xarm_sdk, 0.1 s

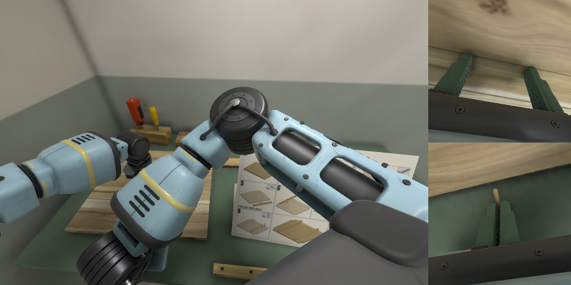R 379 48 37, 31 -16 -94, -47 -88 -1, 4. L 597 34 28, 0 0 -100, -47 -88 0, 70. Base. Head -25 40. Camera 188 -36 531, 69 -32 -64, -42 -91 0
right.set_servo_cartesian([379.3, 47.7, 36.5, -179.6, -20.4, -28.3])
right.set_gripper_position(32)
left.set_servo_cartesian([596.8, 33.7, 28.0, -180.0, 0.2, -27.8])
left.set_gripper_position(543)
base.move(0.0, 0.0, 0.0)
head.move(-24.8, 40.1)

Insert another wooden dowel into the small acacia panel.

right.set_servo_cartesian([391.9, 62.7, 22.6, -179.6, -19.9, -27.7])
right.set_gripper_position(0)
left.set_servo_cartesian([596.9, 33.7, 15.0, -179.9, 0.5, -27.7])
left.set_gripper_position(544)
base.move(0.1, 0.2, 0.0)
